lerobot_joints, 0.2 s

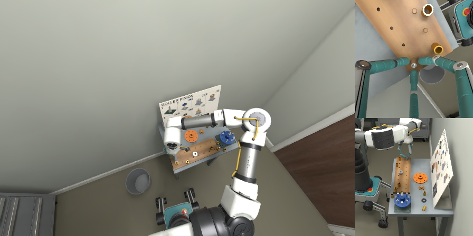R joints -52 147 63 116 -73 71 130, 439 -55 848, 0 0 -100, -56 83 0, 20, tips 0 -17 199, 14 8 200, -14 8 200. Torso joints 217. Base. Camera 197 -22 1723, 50 -12 -86, -24 -97 0
{"j1.pos": -51.8, "j2.pos": 147.1, "j3.pos": 62.5, "j4.pos": 115.9, "j5.pos": -73.0, "j6.pos": 70.6, "j7.pos": 130.3, "grip.pos": 12, "thumb_x.pos": 0.0, "thumb_y.pos": -16.7, "thumb_z.pos": 199.3, "index_x.pos": 14.3, "index_y.pos": 8.4, "index_z.pos": 199.7, "middle_x.pos": -14.4, "middle_y.pos": 8.3, "middle_z.pos": 199.6, "t1.pos": 217.4, "forward.pos": 0.0, "left.pos": 0.0, "turn_left.pos": 0.0}

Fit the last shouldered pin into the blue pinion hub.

{"j1.pos": -52.1, "j2.pos": 147.1, "j3.pos": 62.5, "j4.pos": 115.9, "j5.pos": -73.4, "j6.pos": 70.4, "j7.pos": 130.4, "grip.pos": 12, "thumb_x.pos": 0.0, "thumb_y.pos": -16.4, "thumb_z.pos": 199.3, "index_x.pos": 14.2, "index_y.pos": 8.7, "index_z.pos": 199.7, "middle_x.pos": -14.5, "middle_y.pos": 8.3, "middle_z.pos": 199.5, "t1.pos": 217.4, "forward.pos": 0.0, "left.pos": 0.0, "turn_left.pos": 0.0}
